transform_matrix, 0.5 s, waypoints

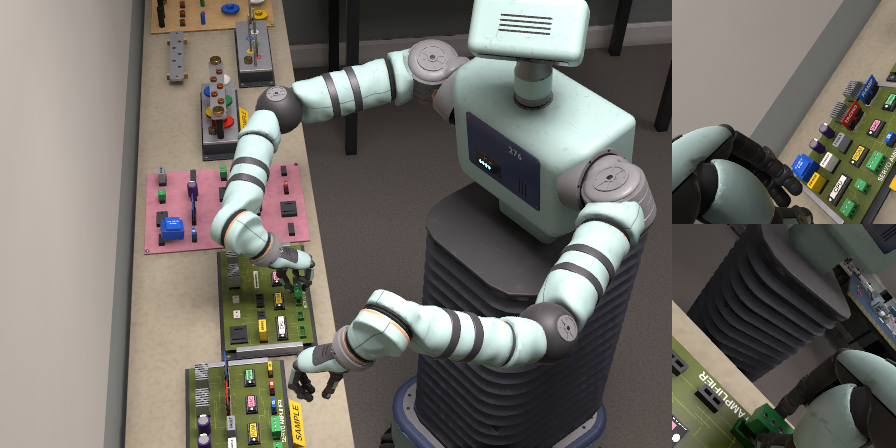R 489 -129 853, -4 2 -100, -87 49 4, 4, tips 13 27 104, 13 49 105, 6 38 52. L 681 200 1024, 0 0 -100, -71 70 0, 10, tips 13 -28 105, 18 -51 105, 4 -51 106. Base. Camera 1195 930 2160, -45 -59 -67, -80 60 0
right matrix: -0.494 -0.869 -0.039 0.489 -0.870 0.493 0.022 -0.129 0.001 0.045 -0.999 0.853; gripper: 0.004; thumb: 0.013 0.027 0.104; index: 0.013 0.049 0.105; middle: 0.006 0.038 0.052
left matrix: -0.704 -0.711 0.001 0.681 -0.711 0.704 0.002 0.200 -0.002 0.001 -1.000 1.024; gripper: 0.010; thumb: 0.013 -0.028 0.105; index: 0.018 -0.051 0.105; middle: 0.004 -0.051 0.106
base: 0.000 0.000 0.000

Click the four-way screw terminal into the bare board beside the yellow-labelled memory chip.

right matrix: -0.494 -0.869 -0.038 0.489 -0.869 0.494 -0.003 -0.127 0.022 0.032 -0.999 0.843; gripper: 0.000; thumb: 0.014 0.040 0.100; index: 0.015 0.037 0.100; middle: 0.006 0.037 0.053
left matrix: -0.704 -0.711 0.001 0.681 -0.711 0.704 0.003 0.200 -0.002 0.002 -1.000 1.024; index: 0.018 -0.051 0.106
base: 0.000 0.001 0.001
